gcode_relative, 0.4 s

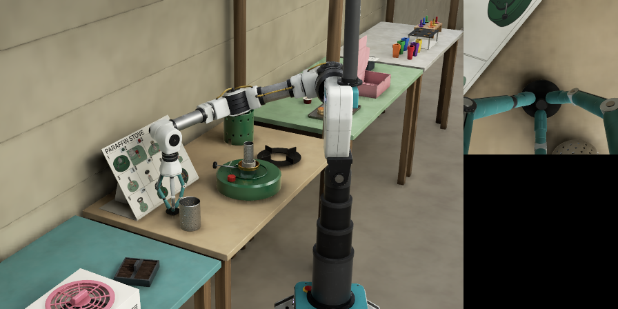R 632 48 30, 0 0 -100, -97 26 0, 16, tips 0 -15 200, 12 7 200, -12 7 200. Base. Camera 224 2325 1288, 7 -91 -41, -100 -7 -1

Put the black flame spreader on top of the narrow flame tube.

G91 G1 X0.1 Y0.2 Z-1.1 A0.0 B0.0 C0.0 S0.0
M100 (thumb) 0.0 7.3 -2.4
M100 (index) -8.8 -5.2 -3.3
M100 (middle) 9.5 -4.6 -3.1
